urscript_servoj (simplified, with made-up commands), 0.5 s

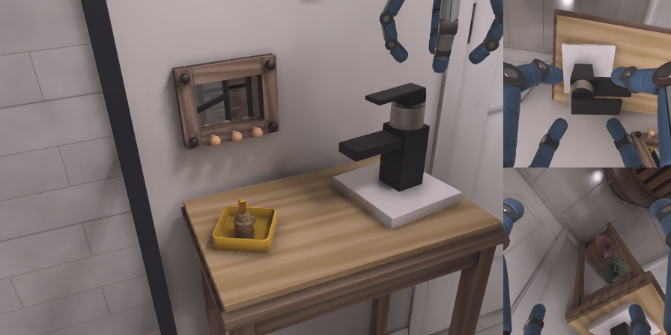R joints 52 45 -106 115 43 -97 -23, 495 -89 168, 0 0 -100, 0 100 0, 195, tips 0 -110 179, 109 0 179, 0 109 179, -109 0 179. L joints -60 62 94 118 -62 -99 -102, 579 237 313, 1 0 -100, -70 72 -1, 90, tips 0 54 179, 54 0 179, 0 -55 178, -54 -1 179. Torso joints 540. Base. Camera 112 815 485, 79 -39 -46, -48 -88 -7
right: servoj([0.8997, 0.7831, -1.8483, 2.0012, 0.7517, -1.6903, -0.4056])
right: rq_move(0)
right: set_thumb([0.000, -0.110, 0.179])
right: set_index([0.109, 0.000, 0.179])
right: set_middle([0.000, 0.109, 0.179])
right: set_ring([-0.109, 0.000, 0.179])
left: servoj([-1.0545, 1.0845, 1.6376, 2.0594, -1.0901, -1.7313, -1.7804])
left: rq_move(138)
left: set_thumb([0.000, 0.054, 0.179])
left: set_index([0.054, 0.000, 0.179])
left: set_middle([0.000, -0.055, 0.178])
left: set_ring([-0.054, -0.001, 0.179])
set_torso([0.540])
set_base([0.000, 0.000, 0.0000])

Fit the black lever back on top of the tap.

right: servoj([0.8978, 0.7826, -1.8476, 1.9977, 0.7512, -1.6886, -0.4067])
left: servoj([-1.1231, 1.1491, 1.7122, 2.1811, -1.1403, -1.6976, -1.8613])
left: set_index([0.055, 0.000, 0.179])
